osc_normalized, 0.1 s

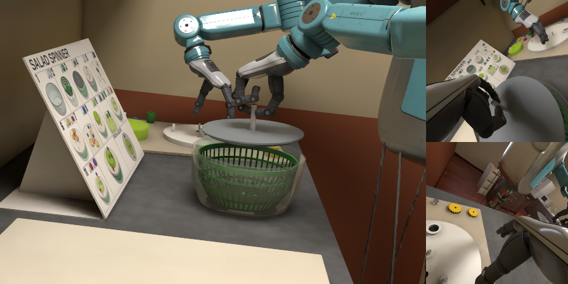R 297 -544 102, 0 0 -100, -36 93 0, 96, tips 15 -10 124, 21 102 125, 4 105 125. L 405 -193 178, 4 -5 -100, -60 80 -6, 0, tips 17 -35 106, 20 -54 109, 7 -45 63. Base. Camera 985 735 402, -46 -85 -25, -89 45 11

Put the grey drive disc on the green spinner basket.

[0.000, 0.000, 0.000, 0.000, 0.000, 0.000, -1.00, 0.000, 0.000, 0.000, 0.000, 0.000, 0.000, 0.000, 0.000, 0.000, -0.005, -0.006, -0.034, 0.001, 0.014, -0.014, 0.99, 0.000, 0.000, 0.000, 0.000, 0.000, 0.000, 0.000, 0.000, 0.000, 0.000, 0.000, 0.000]
